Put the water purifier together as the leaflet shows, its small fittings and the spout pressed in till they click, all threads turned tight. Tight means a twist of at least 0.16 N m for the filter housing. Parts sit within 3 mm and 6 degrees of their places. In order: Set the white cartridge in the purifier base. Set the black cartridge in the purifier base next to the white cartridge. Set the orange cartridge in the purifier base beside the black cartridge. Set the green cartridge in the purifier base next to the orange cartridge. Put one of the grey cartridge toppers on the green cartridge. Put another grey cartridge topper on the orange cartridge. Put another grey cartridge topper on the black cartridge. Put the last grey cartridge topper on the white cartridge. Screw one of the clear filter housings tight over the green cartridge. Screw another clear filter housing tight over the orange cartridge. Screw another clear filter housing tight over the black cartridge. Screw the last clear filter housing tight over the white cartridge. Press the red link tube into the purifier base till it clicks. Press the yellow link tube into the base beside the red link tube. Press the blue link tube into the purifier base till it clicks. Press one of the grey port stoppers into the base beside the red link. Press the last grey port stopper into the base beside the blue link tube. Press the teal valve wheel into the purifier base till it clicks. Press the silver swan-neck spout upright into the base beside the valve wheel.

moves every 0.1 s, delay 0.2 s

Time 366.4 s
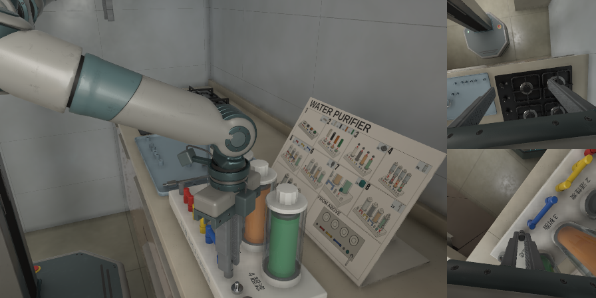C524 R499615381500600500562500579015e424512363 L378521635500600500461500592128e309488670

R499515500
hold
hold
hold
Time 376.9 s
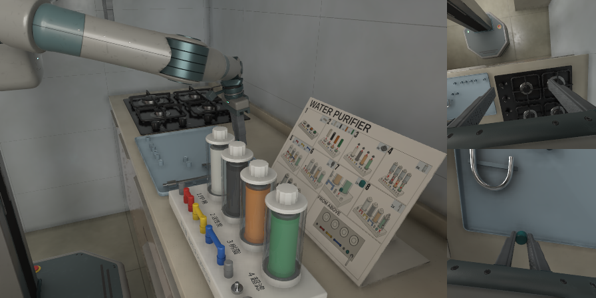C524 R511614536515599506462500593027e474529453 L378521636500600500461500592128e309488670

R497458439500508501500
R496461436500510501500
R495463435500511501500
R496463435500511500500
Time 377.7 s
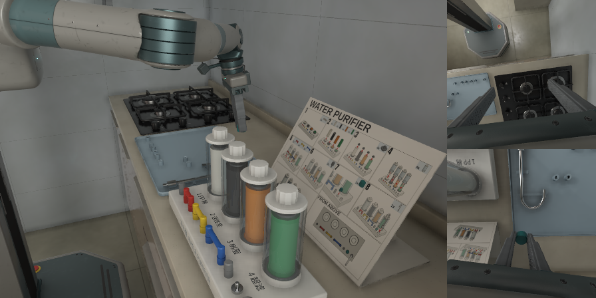C524 R510589498515599503481499598027e469515416 L378521636500600500461500592128e309488670

R496462435499511501500
R496463435500511500500e474480452
R495464434500511500500
R495467433500511500500
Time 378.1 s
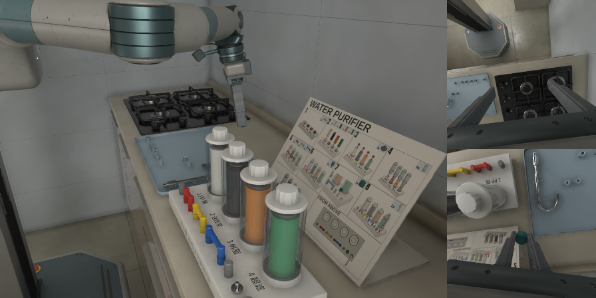C524 R509577478515599501493500600027e462509400 L378521636500600500461500592128e309488670

R495470432499512501500
R496477430499512500500
R495484428499512500500
R495490427500512500500
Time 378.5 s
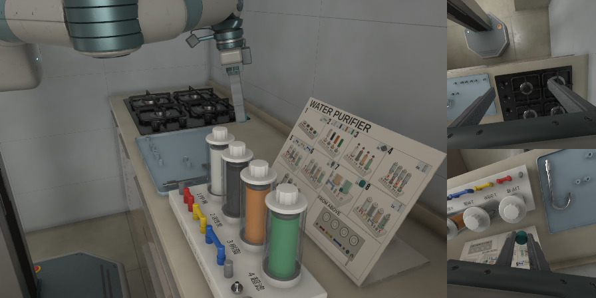C524 R508568456515599499506500600027e451505385 L378521635500600500461500592128e309488670

R495495426500513500500
R495498425500513500500
R495499425499513500500
R495499425499513500500
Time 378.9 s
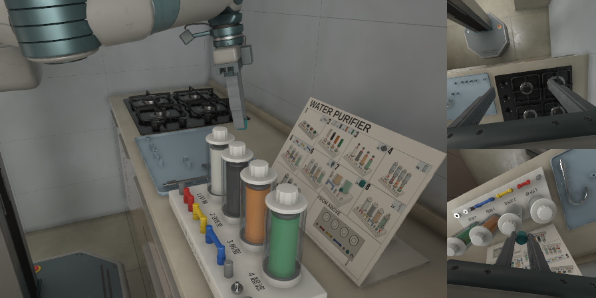C524 R506566433515599498520500598027e439505372 L378521635500600500461500592128e309488670

R495499426499512500500
R495502426500512500500
R495507427500512500500
R495518431500512500500
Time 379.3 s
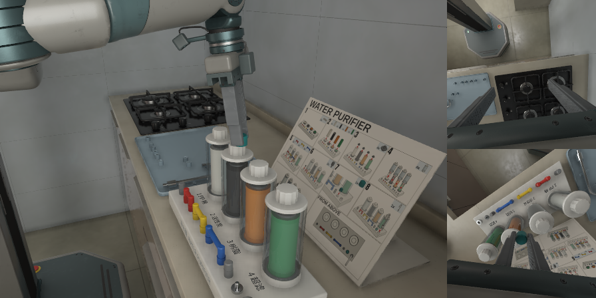C524 R505566407514599495534500594027e426506364 L378521635500600500461500592128e309488670

R495530436499511499500
R496542443499510499500
R496549448499509499500
R497554453
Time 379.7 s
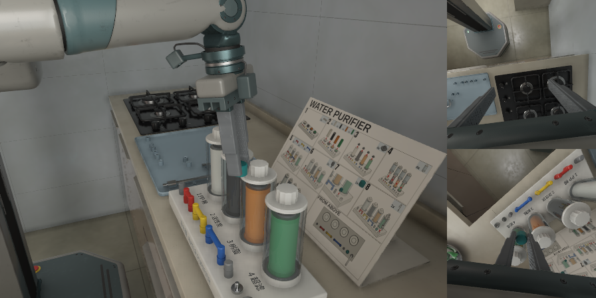C524 R504574389513599494544500590027e417506358 L378521635500600500461500592128e309488670

R496557458500504500500
R497559468
R497559479
R498550489
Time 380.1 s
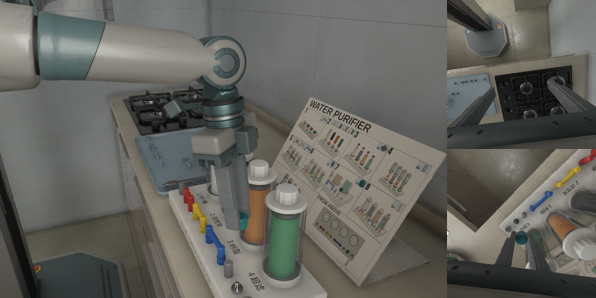C524 R504592375513599493550500587027e415507357 L378521635500600500461500592128e309488670

R499539495499500499500
R499523498
hold
hold
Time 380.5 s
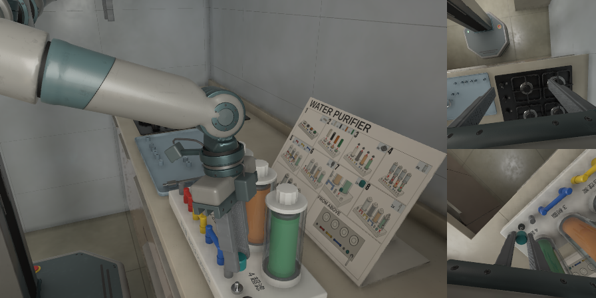C524 R503607372513599493550500587027e417509358 L379521635500600500461500592128e309488670

hold
hold
hold
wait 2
R498499502
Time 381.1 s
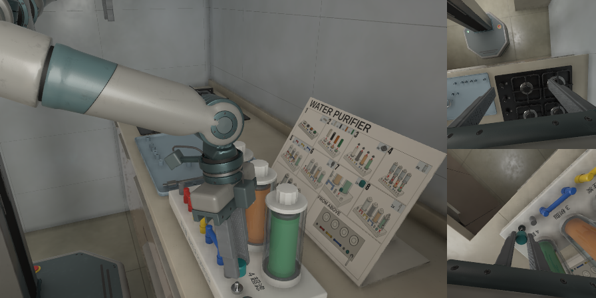C524 R503608372513599492550500587027e417509359 L379521635500600500461500592128e309488670

hold
hold
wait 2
R498505500
R498511499
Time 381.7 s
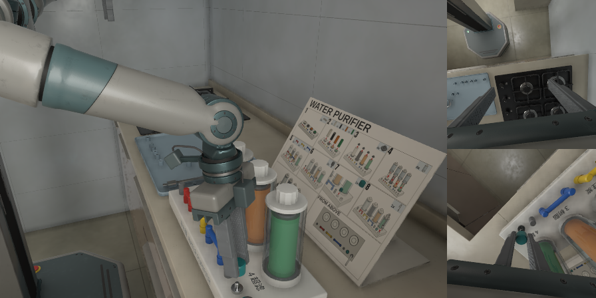C524 R503608372513599492550500587027e417509359 L378521635500600500461500592128e309488670

R498514499
R499512500
R499509500
R499506500
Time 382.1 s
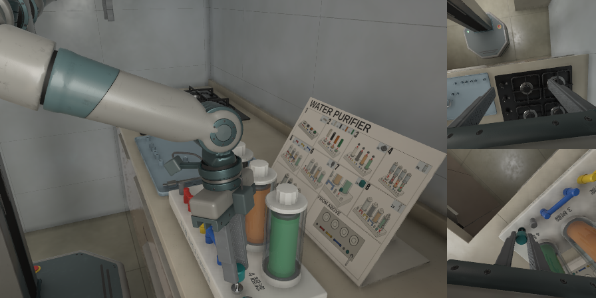C524 R503612372513599492550500587027e418510359 L379521635500600500461500592128e309488670

R499505500
R499504500
R498504500
R498504500
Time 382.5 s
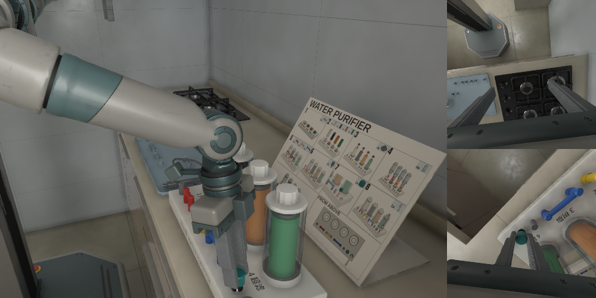C524 R503614372513599492550500587027e419511359 L378521635500600500461500592128e309488670

hold
R499501500
hold
hold
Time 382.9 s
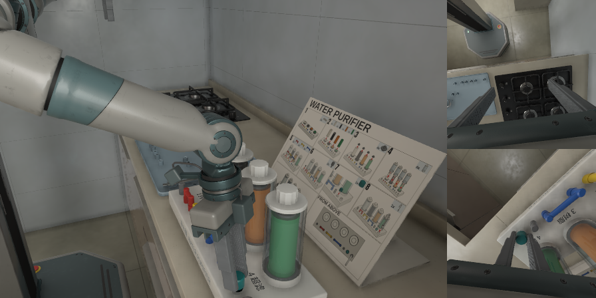C524 R503615372513599492550500587027e419511360 L379521635500600500461500592128e309488670

hold
R499502500
R499504500
R499508500
R499511500
R499512500
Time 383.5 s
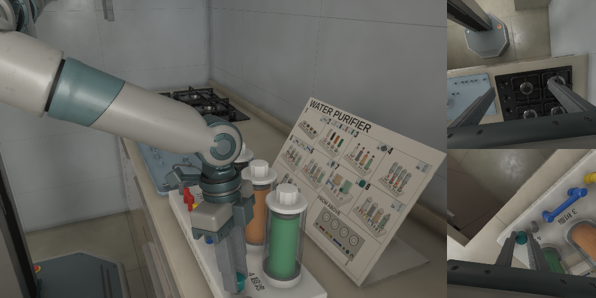C524 R503617372513599493550500587027e420511360 L378521635500600500461500592128e309488670

R499515500
hold
R499515500
hold
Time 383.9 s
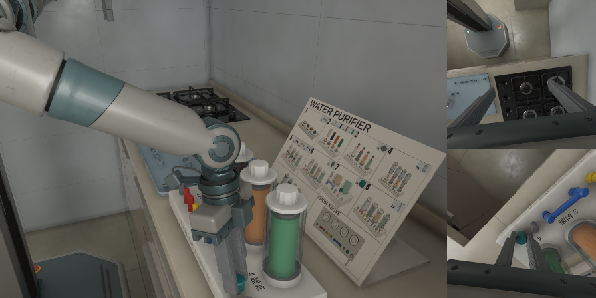C524 R503617372514599492550500587027e420512360 L378522636500600500461500592128e309488670

hold
R499510500
R499505500
R499501500
R499497500
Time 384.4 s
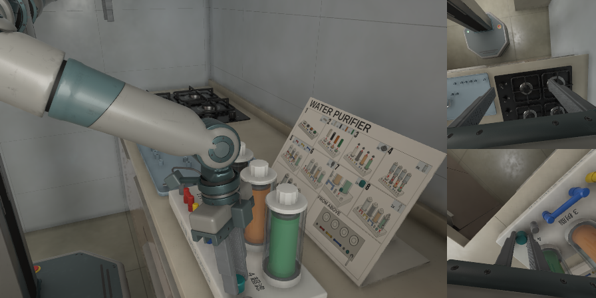C524 R503617372514599492550500587027e420512360 L378522636500600500461500592128e309488670

R499496500
hold
hold
hold
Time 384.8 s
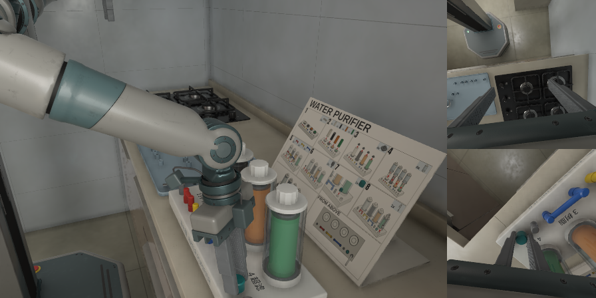C524 R503617372513599493549500587027e420511360 L379521635500600500461500592128e309488670

R499496500500500500510
R499496500500500500509
hold
hold
hold
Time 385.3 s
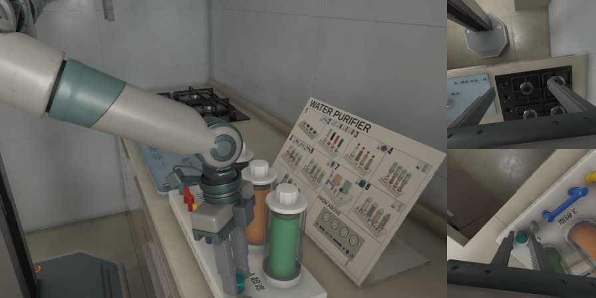C524 R503616372513599493550500587036e420511360 L378521635500600500461500592128e309488670

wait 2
R499488500
R499476500
R499460500
R499449500
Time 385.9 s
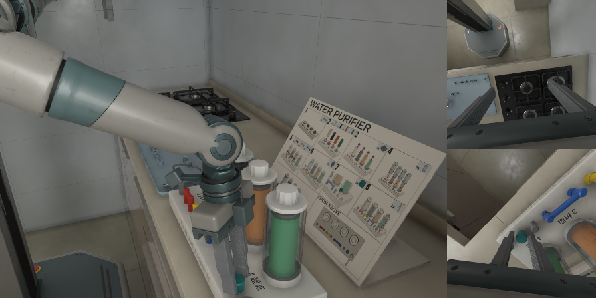C524 R503613372513599493549500587036e419511359 L379521635500600500461500592128e309488670

R499441501
R499437501
R499435501
R499435500
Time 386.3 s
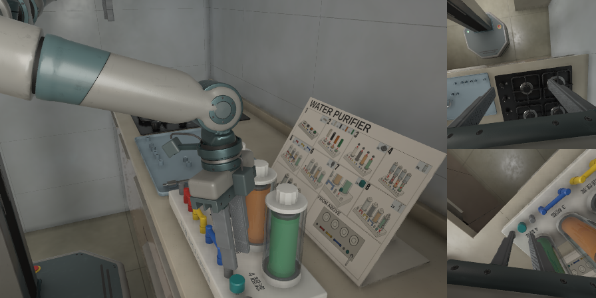C524 R503597372513599493549500587036e414507357 L378521635500600500461500592128e309488670

R498434500
R498435500
R498436500
R499439500
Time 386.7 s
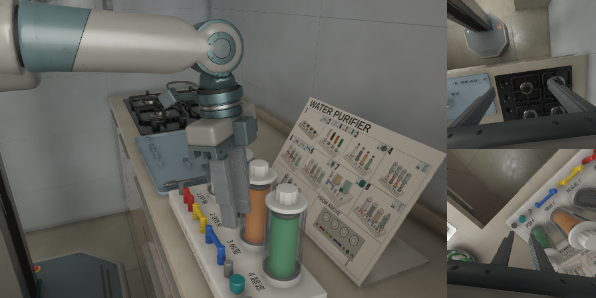C524 R503576372513599493549500587036e411505356 L378521635500600500461500592128e309488670

R499447500
R499456500
R498472500
hold
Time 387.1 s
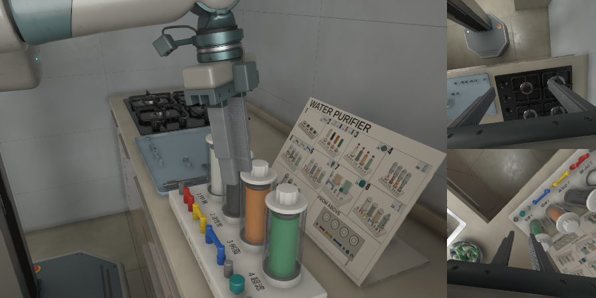C524 R503559372513599493550500587036e412504356 L378521635500600500461500592128e309488670

hold
R499498500
hold
hold
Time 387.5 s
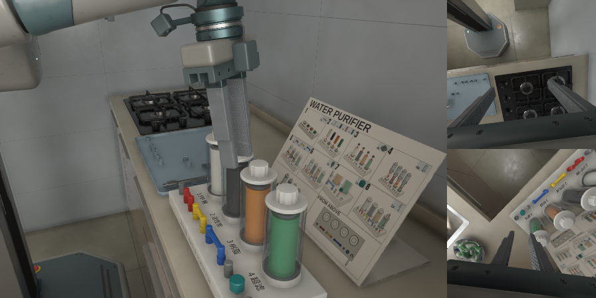C524 R503555372513599493549500587036e413504356 L378521635500600500461500592128e309488670

B500497500
B498489500
B496476499
B494463499
B493452499
